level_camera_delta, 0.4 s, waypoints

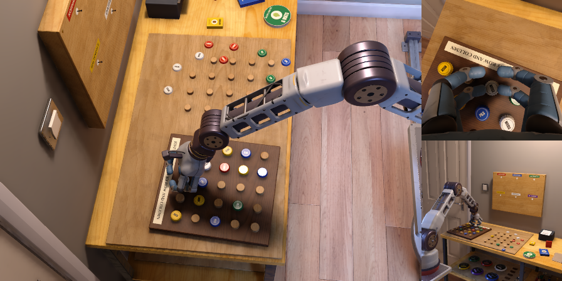R -177 1314 601, -48 87 -11, -23 0 97, 18, tips 18 -17 131, 18 16 130, -18 17 130, -18 -18 130. Base. Camera 1370, -5 88 48, 100 6 0

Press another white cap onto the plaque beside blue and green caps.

R500526500500500500489t500505500i500492500m500492500r500508500 B500500500
